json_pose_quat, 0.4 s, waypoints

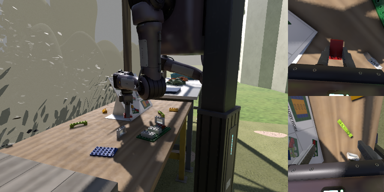R 390 -198 912, 0 0 -100, -93 -36 0, 110. L 376 61 807, 1 0 -100, -84 55 -1, 30. Base. Camera -368 704 1106, 68 -71 -19, -73 -69 -1
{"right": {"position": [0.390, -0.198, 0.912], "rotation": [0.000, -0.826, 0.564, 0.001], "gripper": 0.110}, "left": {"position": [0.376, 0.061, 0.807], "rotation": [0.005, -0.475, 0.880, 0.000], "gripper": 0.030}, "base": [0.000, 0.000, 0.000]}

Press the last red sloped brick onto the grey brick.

{"left": {"position": [0.264, 0.028, 0.810], "rotation": [0.000, -0.648, 0.762, 0.001], "gripper": 0.000}}
